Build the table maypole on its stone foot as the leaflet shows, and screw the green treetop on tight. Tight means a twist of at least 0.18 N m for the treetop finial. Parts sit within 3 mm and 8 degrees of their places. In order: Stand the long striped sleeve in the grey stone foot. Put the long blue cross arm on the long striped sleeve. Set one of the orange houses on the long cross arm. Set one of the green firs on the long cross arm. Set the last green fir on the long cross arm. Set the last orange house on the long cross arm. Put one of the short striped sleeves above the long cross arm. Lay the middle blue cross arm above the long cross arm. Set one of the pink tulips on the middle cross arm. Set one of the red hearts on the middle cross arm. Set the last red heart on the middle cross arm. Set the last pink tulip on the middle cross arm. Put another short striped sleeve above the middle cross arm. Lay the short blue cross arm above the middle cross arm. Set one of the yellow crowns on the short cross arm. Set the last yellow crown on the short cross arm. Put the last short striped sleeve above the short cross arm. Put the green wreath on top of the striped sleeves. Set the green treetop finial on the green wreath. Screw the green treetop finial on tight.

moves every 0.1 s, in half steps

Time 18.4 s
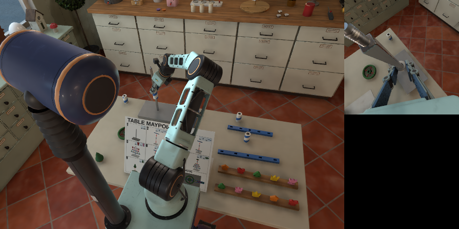C547 R459720505459586532563501578026e518624410

R500598500
R500588500
R500574500
R500550500
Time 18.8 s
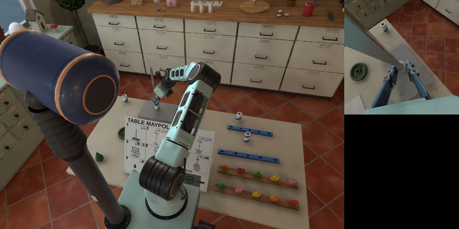C547 R459743505459586532563501578026e518635415

R500528500
R500512500
hold
hold
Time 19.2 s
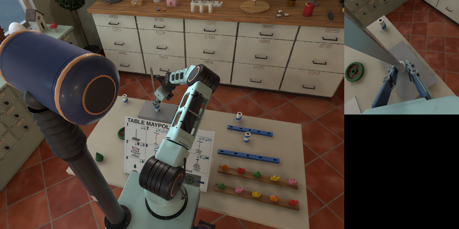C547 R459746505459586532563501577026e518637416

R500500500500500500519
hold
hold
hold
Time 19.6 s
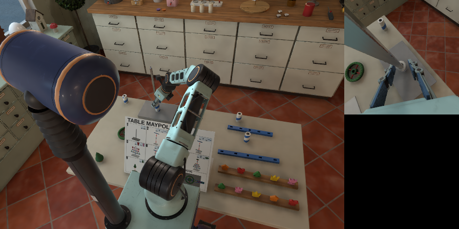C547 R459747505459586532563501577045e518637416

hold
hold
R503496499
R510480492
R518462485
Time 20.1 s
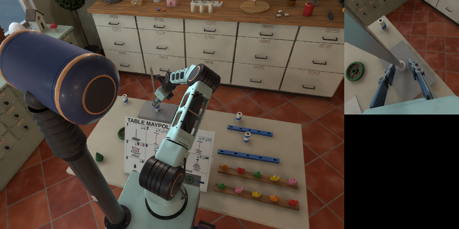C547 R460745504459586532563501577046e519636415

R522454483
R521460484
R511476490
hold
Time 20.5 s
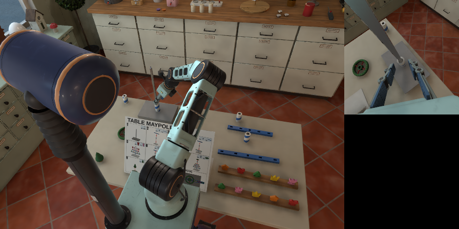C547 R463737501460586532563501577046e522629410

hold
hold
R522504485500498500500
R547508467502494501500
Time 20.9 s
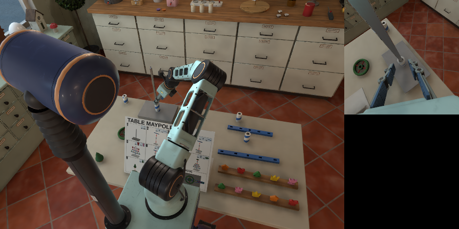C547 R465737500459586532563501578046e523629409

R569510453503492502500
R580512442502492504500
R585514438501490503500
R587514438501490503500
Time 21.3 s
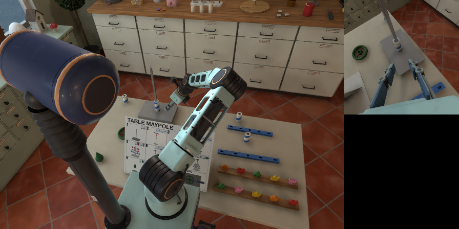C547 R482739488456584531558500582046e539631398

R586514439501490503500
R587514438501490503500
R586514437501490503500
R587514438501490503497e561536424
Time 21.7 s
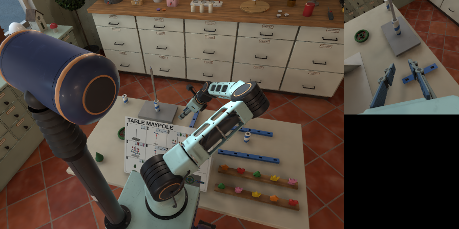C547 R498742476453583529553500585046e553635383

R587514438501490503500e553536425
R587514438500490504500
R585512438500490504500
R587514438501490503500
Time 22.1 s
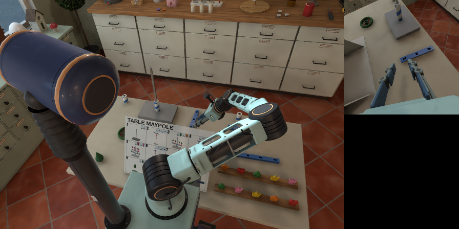C547 R519745461448581526545500589043e563643367

R585514438501490503500
R587514438501490503500
R587514438501490503500
R587514438501490503500
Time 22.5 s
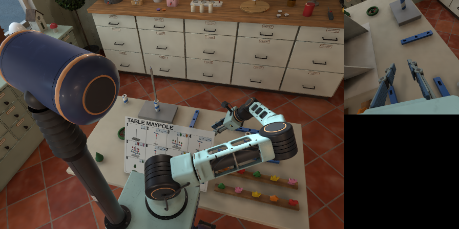C547 R538748447444580524539500592043e568649354

R586512439501490503500
R586512439499490502500
R587514438499490502500e507534472
R587516438501490503500
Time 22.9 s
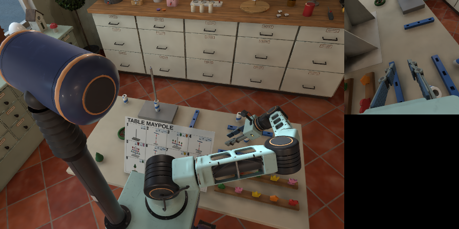C547 R557750433441578520532500595043e570656346

R584514440501490503500
R583514442499492502500
R567514453499492502500
R550512467499494502500
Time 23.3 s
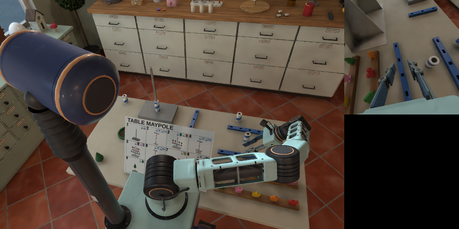C547 R573753422438577517527500596043e571663345

R526506483
R507502495
hold
hold
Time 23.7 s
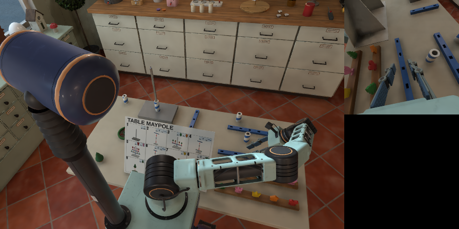C547 R578754419437576516524500597043e571665346

hold
R500516500
R502534501
R501540503
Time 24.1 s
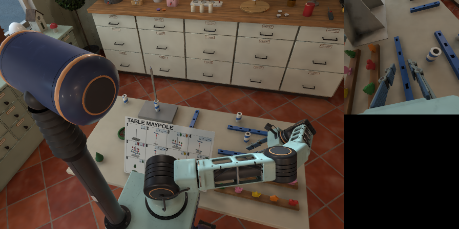C547 R578756419437576516524500597043e571667347

R499534502
R500520500
R500506500
hold
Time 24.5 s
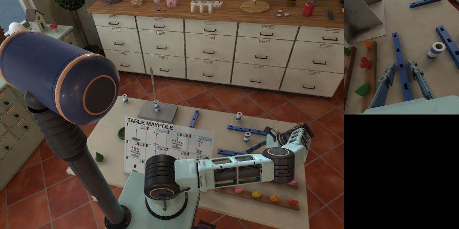C547 R578762419437576516524500597043e571670348

hold
R500500500500500500460
R500500500500500500460
R500500500500500500460
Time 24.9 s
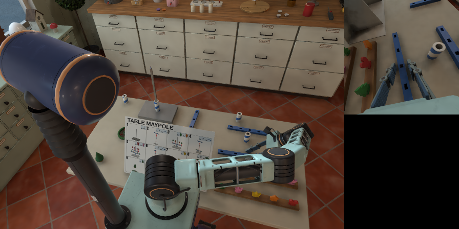C547 R578762419437576516524500597032e571670348

R500500500500500500467
hold
hold
R500496500
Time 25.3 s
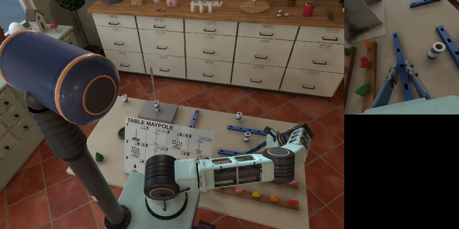C547 R578762419437576516524500597021e571670348

R499476502
R493454505
R473436519e501458487
R450428533500498500500
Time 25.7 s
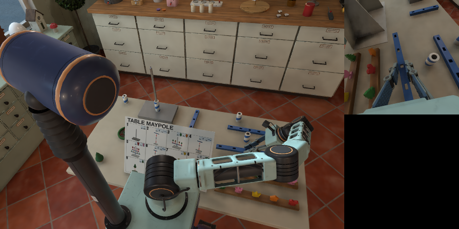C547 R574752422438577516524500597021e571664346

R437428544
R431434550
R428436553
R426436552501500503500
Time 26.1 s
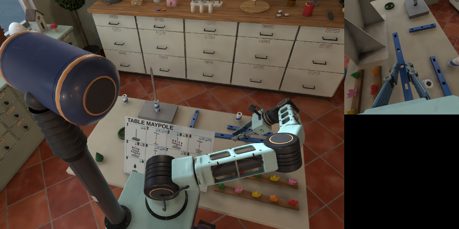C547 R561739431438577515524500597021e569651347

R426438552
R425440553e490464522
R425438553501498503500e489468523
R428440553e487470530
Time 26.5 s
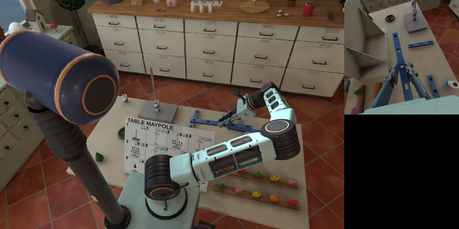C547 R544725443437577515523500597021e567642352

R425440553501500503500
R422438554
R426440552501500503500
R425440553
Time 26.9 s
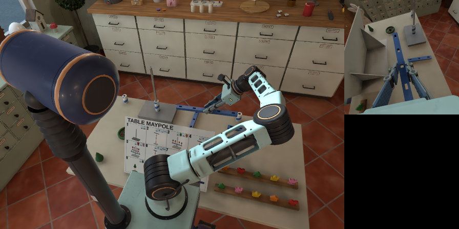C547 R526710456436576515523501597021e563635360

R427440554
R427440554502498504500
R425440553
R425440553501500503500
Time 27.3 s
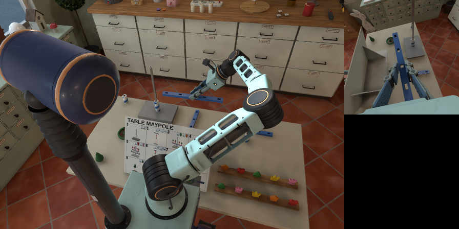C547 R512699466435575514522500598021e557629370

R427442554501502503500
R424440555e468486546
R426442556
R427442554502500501500
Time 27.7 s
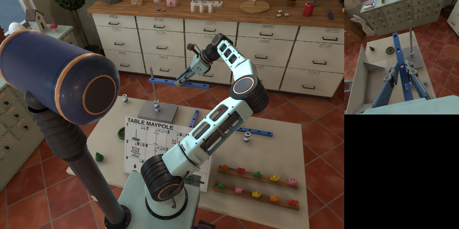C547 R494685480434574515522501597021e549625381

R426444556
R423448560502502501500
R426454563502504501500
R426460568501506498500
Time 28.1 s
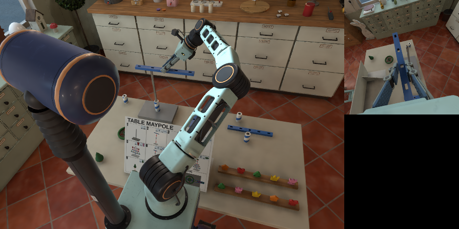C547 R477674493434574515524501597021e537622394

R426472575500506496500
R430486577500506496500
R444498564500506496500
R460504548500506496500
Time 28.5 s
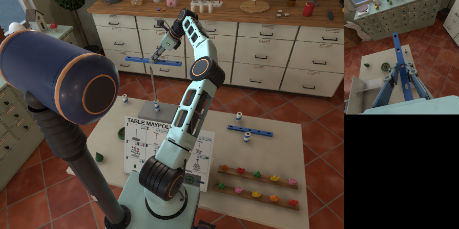C547 R463671508438577517527501596021e521625408

R479504527
R494502510
hold
hold
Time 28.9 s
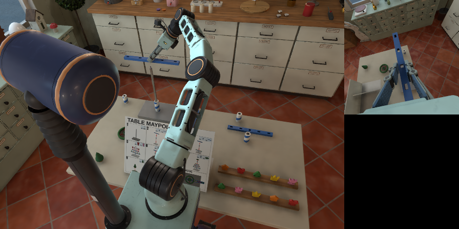C547 R462672510439577518528500596021e517626411

R497506485
R496512472502500501500
R497516473
R498522480
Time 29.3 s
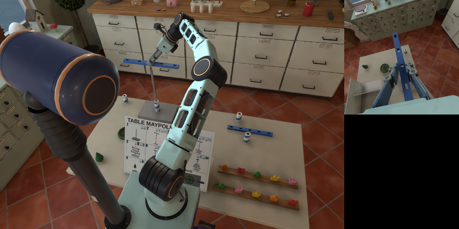C547 R461674506438576519529499596021e522623407

R498524492e516508496
R499524497
R501520498
R500518500
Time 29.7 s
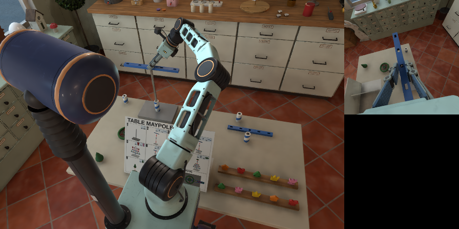C547 R461679505438576518528500596021e524625406

R500510500
hold
hold
hold
R500524500
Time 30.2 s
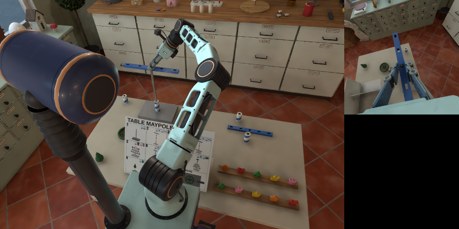C547 R461680505438576518528500596021e525625406

R500552500
R502576501
R503588499
R501594498
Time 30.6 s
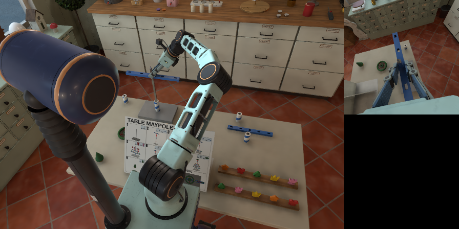C547 R461693505438576518528500596021e527631408

R501594498
R500598500
R502594501
R501594498
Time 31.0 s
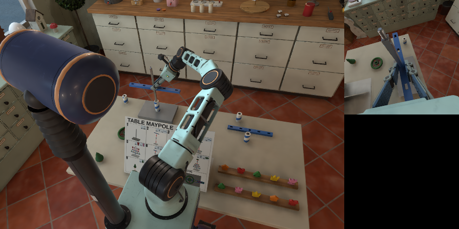C547 R460714505438576518528500596021e529640411

R501594498e507554511
R500580500
R500562500
R500540500
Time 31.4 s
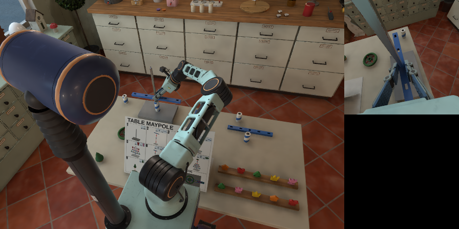C547 R460732505438576518528500596021e530651413

R500524500
R503510499
hold
hold
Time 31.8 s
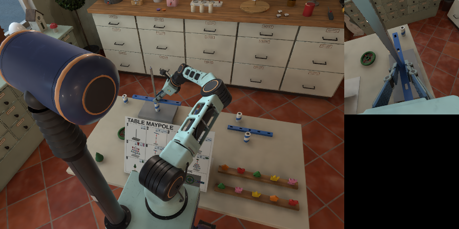C547 R460737504438576518528500596021e530652413

R500500500500500500518
hold
hold
R500500500
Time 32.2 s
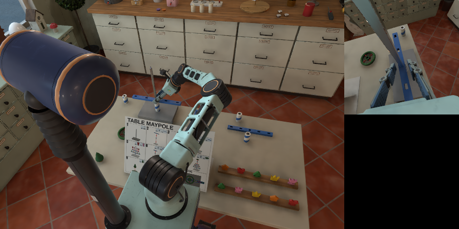C547 R460737504438576519528500596040e530653413

R503498499
R515482495
R528466491
R533458491
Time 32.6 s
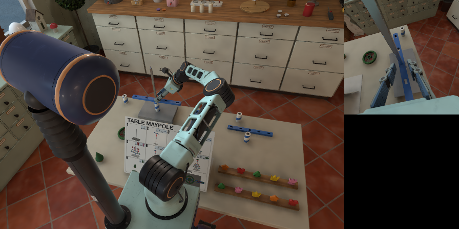C547 R465732503438576519529499596040e532650411

R528464491
R515478495
R505492499
hold
hold
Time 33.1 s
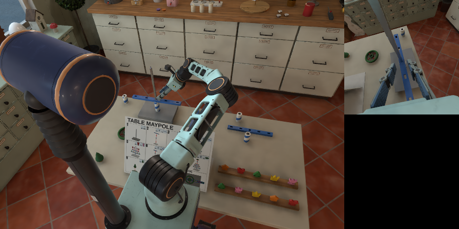C547 R468728502438576519528500596040e534647409

R514498487498508496500
R530496473495518493500
R543490458494528490500
R552492451494532487500
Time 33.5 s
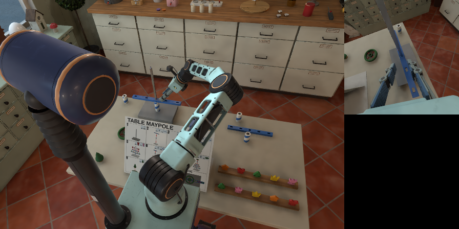C547 R473727497444580524540501592040e537638403

R554492448494534487500
R554492448491534488500
R556494447491536488500
R554494448491534488500
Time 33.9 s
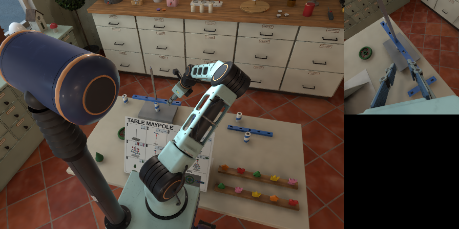C547 R485726486460586532563500578040e536618392

R554494448488534488500
R554496448487534490500
R552496447487534490500
R553496445486534492500
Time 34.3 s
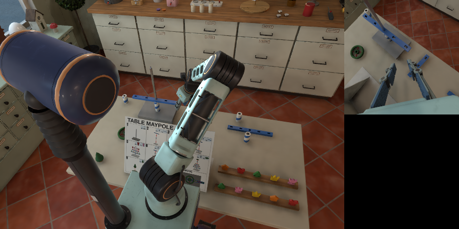C547 R497725474475591533581500559040e527604384

R552496447486534492500
R553500445486534492500
R553500445485534494500
R550498446484534495497
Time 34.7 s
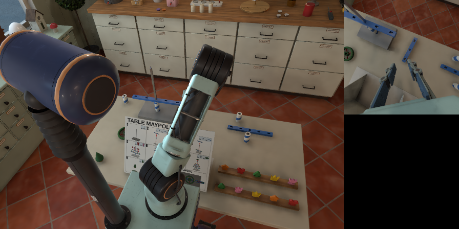C547 R508724462488595529593501535040e519595379

R551500444486536496500
R551502444486534496500
R551502444486534496500
R549502443485536498500e492488486
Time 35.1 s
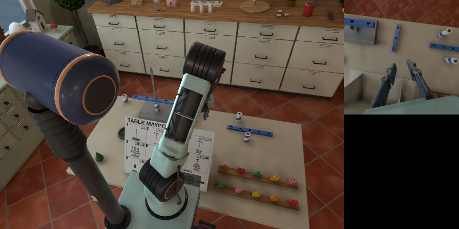C547 R520724450497598521600501509037e514591376

R549504443487536499500e498492487
R551506440486536501500
R549508443487536502500
R549508443487536502500
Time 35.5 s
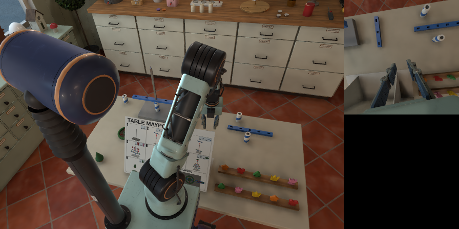C547 R529725438501599512599501485037e514590373

R548508442487534502500
R549508440486534504497
R548510442488536505500
R549512440488536505500
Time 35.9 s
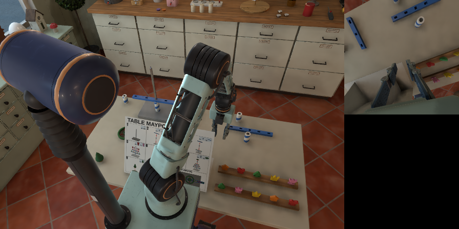C547 R541727424500600502590501456034e516590371

R546512441488536505500
R547512439490536506500
R547512439491536507500
R546512441491536507500
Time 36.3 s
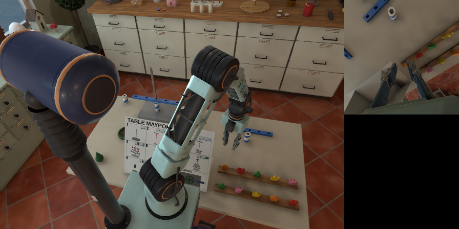C547 R551730411495600495575501433034e521592369

R546512441490536508500
R546514441492536509500
R548514442492536509500
R546514441492536509500
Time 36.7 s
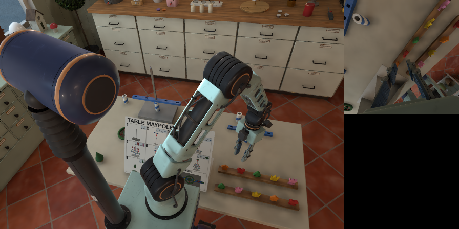C547 R561733398486599492553500415034e529596367

R546514441495536509500
R546516441495534509500
R546516441497534510500
R546518441496536511500
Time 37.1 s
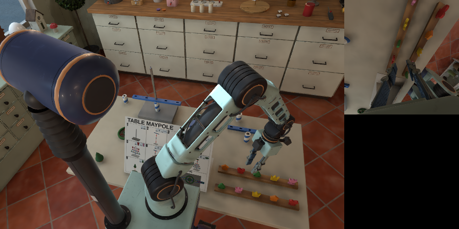C547 R571736386476597493529500404034e538601363

R546518441497536510500
R547518444498536511500
R547520444500536512500e547538460
R547522444500536512500e545540459
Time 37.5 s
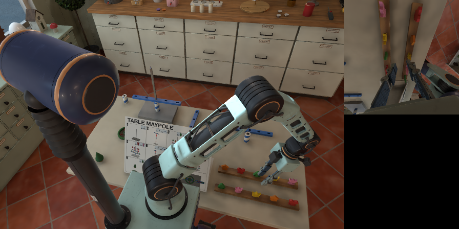C547 R580739375468595498505500400034e548609356

R547524444501536510500e542542460
R545524447501534510500e538544462
R535520456500528507500e531538467
R527516470500520504500
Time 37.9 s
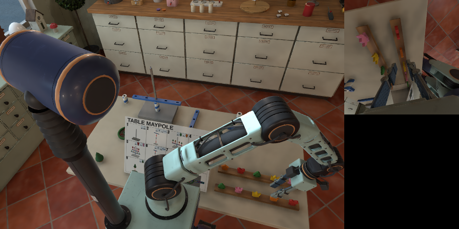C547 R590745362460591509477500403034e556618348

R515510483501512503500
hold
hold
hold
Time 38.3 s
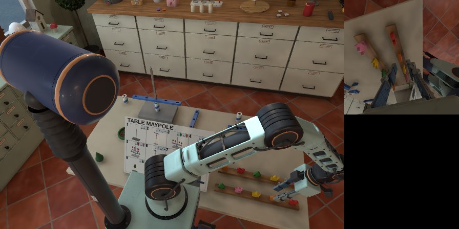C547 R592746360460591512472500404034e558620346

R500522500
R499544502
R499552502498500499500
R499546502499500497500
